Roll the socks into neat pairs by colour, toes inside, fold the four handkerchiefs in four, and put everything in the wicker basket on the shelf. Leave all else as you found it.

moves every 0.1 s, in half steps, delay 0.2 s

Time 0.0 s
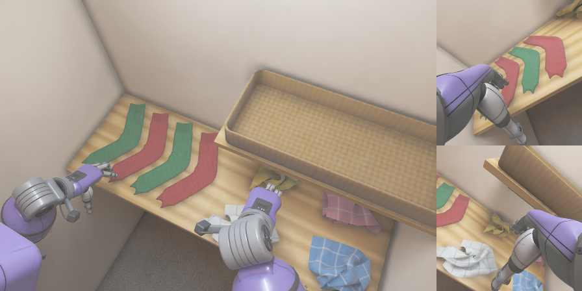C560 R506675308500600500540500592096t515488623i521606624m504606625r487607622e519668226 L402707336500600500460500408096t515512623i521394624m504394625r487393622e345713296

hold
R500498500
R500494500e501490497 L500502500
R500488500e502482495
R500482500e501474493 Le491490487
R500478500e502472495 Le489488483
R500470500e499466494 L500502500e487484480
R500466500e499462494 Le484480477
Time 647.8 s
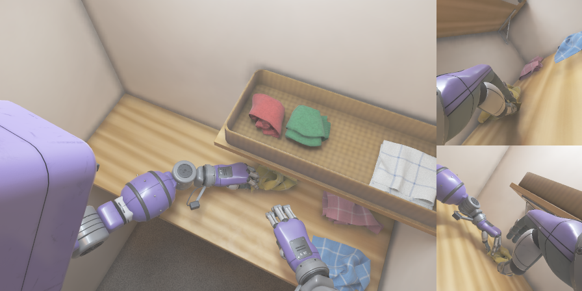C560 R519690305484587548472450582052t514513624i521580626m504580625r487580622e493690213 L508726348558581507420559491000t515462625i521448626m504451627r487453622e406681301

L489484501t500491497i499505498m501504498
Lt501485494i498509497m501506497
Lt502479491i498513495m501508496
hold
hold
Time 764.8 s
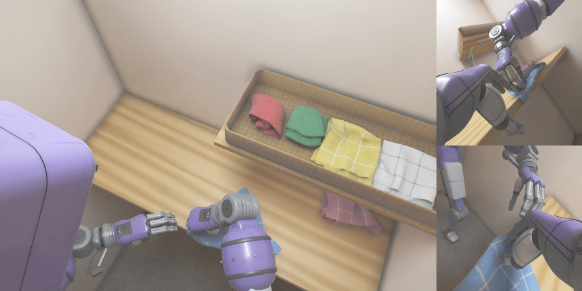C560 R474730313505600500401505511023t515528625i521566625m504566625r488566622e506683243 L444729313562577519427564478074t515498624i521408626m504409626r487408622e359684243

R496504493499492498500
R499504498500496500500
Ri500499500
Ri499497499m500501501
hold
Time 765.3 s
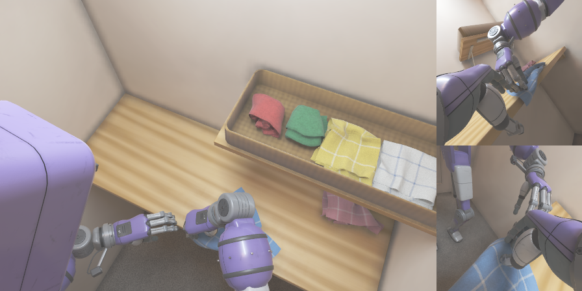C560 R472730312506600500400506502024t515528625i522569626m504565625r488566622e505683243 L444729313562577519427564478074t515498624i521408626m504409626r487408622e359684243

Ri500498499
R502500499t500499500m500502502r500501500
R504492500500502500500
R506484499498504501500i500501500m500503501
R507476501499504503500
R511474499500506504500t500499500m500501499r500501500
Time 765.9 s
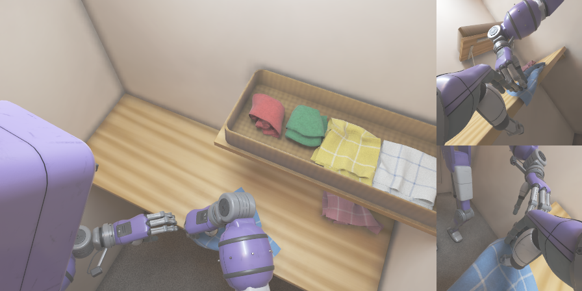C560 R473729312505600500400505503024t515527625i521566625m504567626r488567622e506683243 L444729313562577519427564478074t515498624i521408626m504409626r487408622e359684243

R524472498502516508500 L505506497502502492500e502502503
R537470497502526512500t500498499i500501500r500502500 L509514495505502484500e508506507
R545468498504530516500t500499500m500501500 L512516493504502479500e517508509
R547466499505532518500t500498500i500502500r500502500 L513516495506502478500e519510510
R546466497505532518500m500501500 L513516495506502478500e521512513
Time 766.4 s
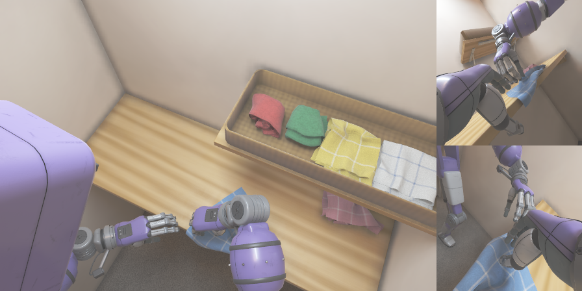C560 R478722312499600501401498516026t515526624i521567625m504568625r487568622e508683240 L445731312567572519431570480074t515498624i521408626m504409626r487408622e360685244

R545470495504532516500t500498500i500502500m500502500 L513518495505502481500e519512517
R546466497506532515500r500501500 L516514496506502478500e519512521
R545468498504530516500 L516514496506502478500e521512525
R542470497507526517500 L520512498505502484500
R541470500509522516500i500501500r500501500 L526508501504502486500
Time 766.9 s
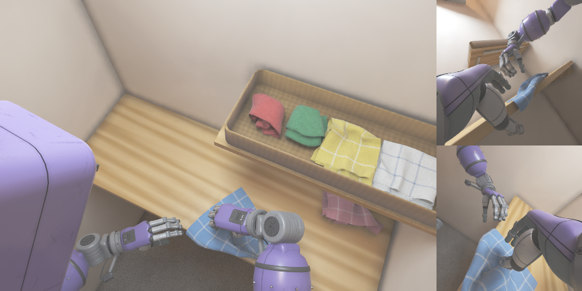C560 R491712311484598509413481545031t515524624i521570625m504570625r487570622e512683228 L450734311581555522447584486074t515498624i521408626m504409626r487408622e366688249

R538474499510520513500 L529508502502500487500
R537474500509520511500t500499500m500501500 L529508502502500487500
R537474500510520513500 L530508504503500489500
R534476499508518514500 L530508504503500489500
R523484501505512509500 L528504505
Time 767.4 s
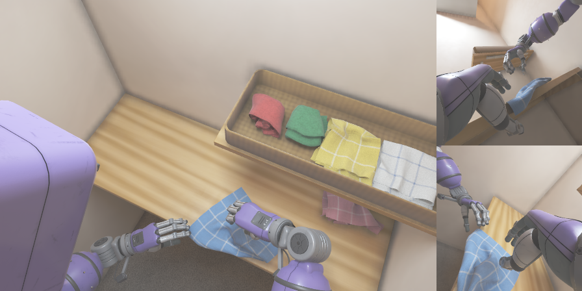C560 R499706311476595520424468557032t515523624i521571625m504571625r487571622e513683223 L456736311587545523457589488074t515498624i521408626m504409626r487408622e373691252

L526500506501500497500
L529500507
L529502507
L529500507
L526500506
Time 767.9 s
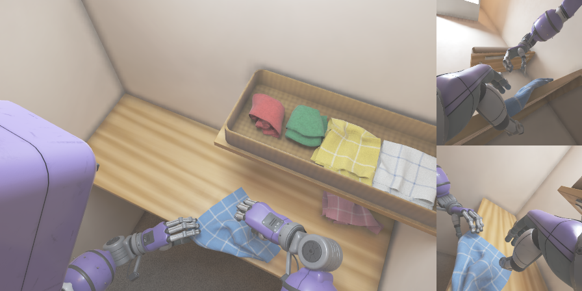C560 R503703312472593525430463561033t515523624i521571625m504571625r487571622e513683220 L464736313588541523461591489074t515498624i521408626m504409626r487408622e382692256

L516500505
hold
hold
hold
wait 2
L498500501
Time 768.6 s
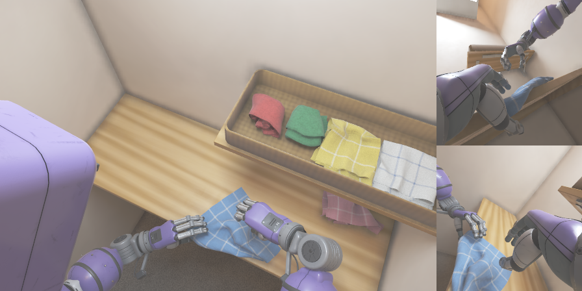C560 R503703312472593525430463561033t515523624i521571625m504571625r487571622e513683220 L468736314588541523460591489074t515498624i521408626m504409626r487408622e384693257

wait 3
L499496498t500498500r500502500
L498492497t500493500i500503500m500502499r500503500
L498490497t500499500i500499500m501500500
L495490496t500494500i500503500m500502500r500503500
L495490496t500499500i500501500m500502500r500501500
L494490494t500498500i500501500m500501500r500504500
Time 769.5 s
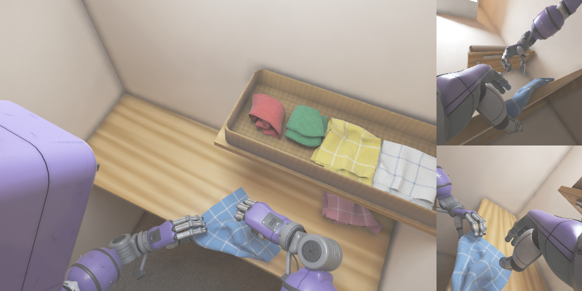C560 R503703312472593525430463561033t515523624i521571625m504571625r487571622e513683220 L467735314588541523460591489070t515494625i521409626m504410625r487410622e383692256

L496490493t500491500i500505500m500503500r500505500
L495490491t500498500i500504500m500505500r500504500
L496490493i500504500
L494490494501500502500t500499500m500501500r500503500
L494490494499500503500t501491499i500504500m500501500r500503500
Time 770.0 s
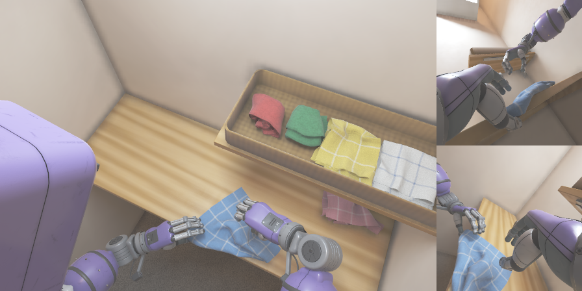C560 R503703312472593525430463561033t515523624i521571625m504571625r487571622e513683220 L466732312588541523460591489059t515488625i521414626m504413625r487415622e381692253

L494490494499500503500t500498500i500504500m500504500e483496494
L498490497499500503500t500497500i500503500m500503500r500504500
L499492498499500503500t500493499i500506499m500506499r500505500
L499492498498500505500t500501500i500501500m500501500r500502500
L499492498t500494500i500504500m500502500r500504500
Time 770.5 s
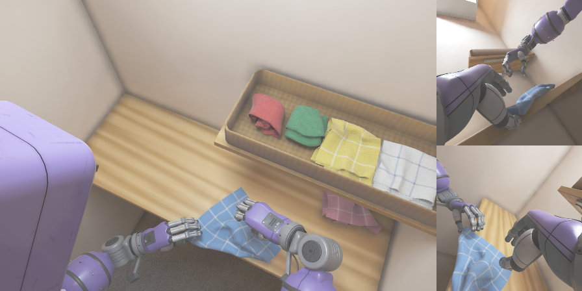C560 R503703312472593525430463561033t515523624i521571625m504571625r487571622e513683220 L465730311587543523458590489051t515485624i521418626m504418625r487420622e377691251

L500494500499500503500t500505500i500499500r500498500
hold
Lt500505500i500499500
hold
hold
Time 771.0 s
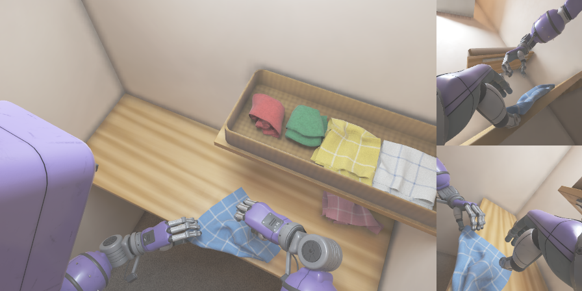C560 R503703312472593525430463561033t515523624i521571625m504571625r487571622e513683220 L465728311586546523456589488048t515484624i521421625m504421625r487421622e376691250

L500508500501500497500t500503500i500498500m500497500r500497500
L501516502502500495500
L502520503502500492500t500505500i500495500m500495500r500495500
L503518505t500502500i500498500m500498500r500498500
L504520507501500497500t500505500i500495500m500495500r500495500
